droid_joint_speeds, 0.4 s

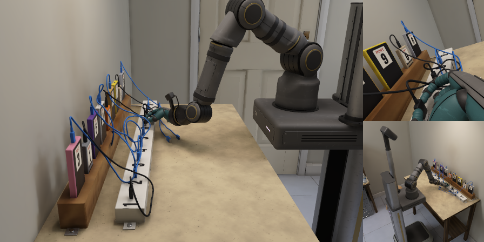R joints -23 51 -6 113 67 -59 65, 562 -10 874, 93 -3 -37, -5 -100 -5, 5, tips 16 26 91, 17 50 92, 6 38 53. Torso joints 565. Base. Camera 473 1068 1243, -3 -94 -33, -100 3 1

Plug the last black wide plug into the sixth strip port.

[0.00, 0.01, 0.00, -0.01, 0.00, -0.01, 0.01, 1.00, 0.004, 0.019, -0.015, 0.006, -0.015, -0.014, 0.000, 0.000, 0.000, 0.000, 0.000, 0.000, 0.000]
